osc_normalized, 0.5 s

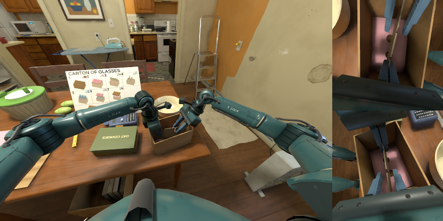R 472 -130 837, -7 61 -79, 99 12 1, 30. L 465 -37 828, 1 -23 -97, -100 -8 1, 2. Base. Head -9 40. Camera 113 -14 1267, 76 -13 -64, -16 -99 0

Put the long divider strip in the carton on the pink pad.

[0.040, -0.022, -0.012, 0.005, 0.011, 0.166, 0.45, -0.046, -0.004, -0.004, -0.004, 0.003, 0.234, 1.00, 0.000, 0.000, 0.000, 0.000, 0.000]
